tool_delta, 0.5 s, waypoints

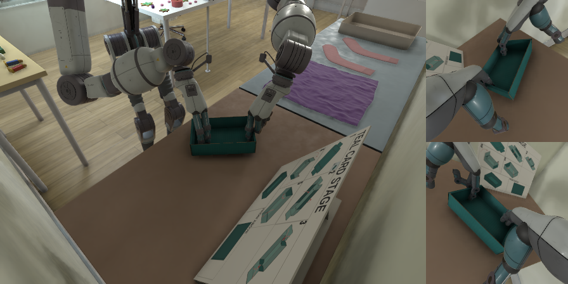R -41 563 649, 4 100 6, 28 4 -96, 119, tips 22 -33 141, 30 148 141, 6 149 143. L 173 551 630, 9 98 15, 62 -18 76, 63, tips 21 -3 153, 20 -117 154, 8 -55 93. Base. Camera 596, 1 71 71, 100 -2 0

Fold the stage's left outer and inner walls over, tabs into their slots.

R500500501500500500500t500500499i500500501m500500500 L500500514493497500485t500500500i499543497m499493508 B500500500
